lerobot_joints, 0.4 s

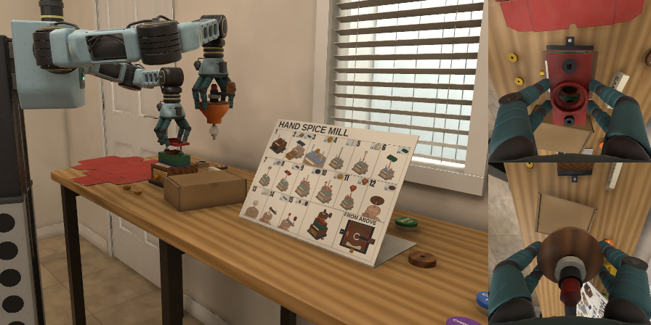R joints 92 40 -80 96 -87 101 -146, 490 -157 302, 0 0 -100, 92 39 0, 76, tips 19 -45 131, 19 47 131, -19 47 131, -19 -45 131. L joints 69 36 -81 112 -107 93 97, 407 91 156, 0 0 -100, 92 39 0, 50, tips 18 33 131, 19 -33 131, -19 -33 131, -19 33 131. Torso joints 821. Base. Camera 158 -1412 406, 32 92 -21, 95 -32 1
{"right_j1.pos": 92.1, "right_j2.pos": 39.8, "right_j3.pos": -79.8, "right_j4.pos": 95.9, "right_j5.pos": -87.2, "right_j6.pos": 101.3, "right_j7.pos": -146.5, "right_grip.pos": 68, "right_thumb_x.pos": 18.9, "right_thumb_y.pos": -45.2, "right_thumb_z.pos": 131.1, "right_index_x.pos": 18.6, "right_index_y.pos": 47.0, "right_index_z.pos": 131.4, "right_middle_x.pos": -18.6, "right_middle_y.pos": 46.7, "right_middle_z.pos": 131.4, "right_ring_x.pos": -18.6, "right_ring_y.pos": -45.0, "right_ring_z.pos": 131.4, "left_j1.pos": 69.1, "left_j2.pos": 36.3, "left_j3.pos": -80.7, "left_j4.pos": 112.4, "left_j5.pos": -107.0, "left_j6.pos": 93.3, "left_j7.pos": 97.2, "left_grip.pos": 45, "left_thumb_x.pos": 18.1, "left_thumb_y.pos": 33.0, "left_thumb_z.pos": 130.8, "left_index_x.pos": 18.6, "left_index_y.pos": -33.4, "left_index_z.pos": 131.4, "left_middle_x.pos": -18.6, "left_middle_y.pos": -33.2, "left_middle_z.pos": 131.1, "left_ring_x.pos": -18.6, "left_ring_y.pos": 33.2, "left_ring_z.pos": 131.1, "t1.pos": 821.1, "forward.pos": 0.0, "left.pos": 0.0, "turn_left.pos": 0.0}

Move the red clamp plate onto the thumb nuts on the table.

{"right_j1.pos": 92.2, "right_j2.pos": 39.9, "right_j3.pos": -79.8, "right_j4.pos": 96.1, "right_j5.pos": -87.2, "right_j6.pos": 101.3, "right_j7.pos": -146.4, "right_grip.pos": 55, "right_thumb_x.pos": 17.7, "right_thumb_y.pos": -16.7, "right_thumb_z.pos": 128.0, "right_index_x.pos": 22.6, "right_index_y.pos": 3.0, "right_index_z.pos": 122.4, "right_middle_x.pos": -14.6, "right_middle_y.pos": 4.7, "right_middle_z.pos": 122.4, "right_ring_x.pos": -14.6, "right_ring_y.pos": -5.0, "right_ring_z.pos": 122.4, "left_j1.pos": 69.2, "left_j2.pos": 33.4, "left_j3.pos": -81.7, "left_j4.pos": 123.6, "left_j5.pos": -106.4, "left_j6.pos": 96.9, "left_j7.pos": 111.0, "left_grip.pos": 32, "left_thumb_x.pos": 18.2, "left_thumb_y.pos": 19.0, "left_thumb_z.pos": 128.0, "left_index_x.pos": 18.6, "left_index_y.pos": -10.7, "left_index_z.pos": 125.9, "left_middle_x.pos": -18.6, "left_middle_y.pos": -10.4, "left_middle_z.pos": 125.6, "left_ring_x.pos": -18.6, "left_ring_y.pos": 10.8, "left_ring_z.pos": 125.7, "t1.pos": 822.0, "forward.pos": 0.1, "left.pos": 0.2, "turn_left.pos": 0.0}
